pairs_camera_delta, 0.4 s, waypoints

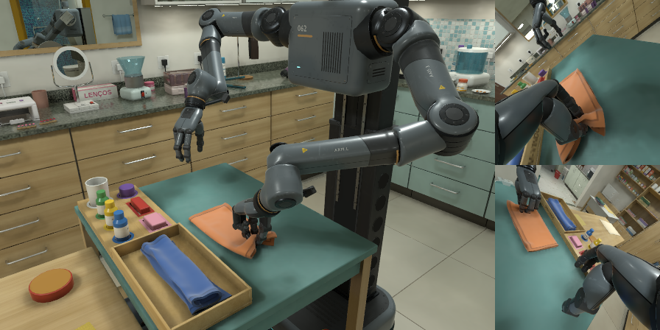R -169 -39 1159, 2 92 39, -41 36 -84, 70, tips 17 3 123, 27 90 124, 6 90 124, -13 40 66. L 13 174 928, -4 89 46, 63 38 -68, 4, tips 17 -25 122, 23 -45 123, 6 -45 122, -13 -40 64. Base. Camera 544, -2 -92 -39

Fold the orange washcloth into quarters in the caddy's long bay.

R: position x=+0 y=+0 z=+0 rotation rx=+0.1 ry=+0.1 rz=+0.1 grip=-1 thumb thumb_x=+0 thumb_y=+0 thumb_z=+0 index index_x=+0 index_y=+0 index_z=+0 middle middle_x=+0 middle_y=+1 middle_z=+0 ring ring_x=+0 ring_y=+0 ring_z=+0 | L: position x=+1 y=-27 z=-12 rotation rx=+0.4 ry=+0.6 rz=+0.4 grip=-4 thumb thumb_x=+4 thumb_y=-37 thumb_z=-14 index index_x=-2 index_y=+17 index_z=-9 middle middle_x=+0 middle_y=+15 middle_z=-9 ring ring_x=+0 ring_y=+0 ring_z=-5 | base forward=+0 left=+0 turn_left=+0.0
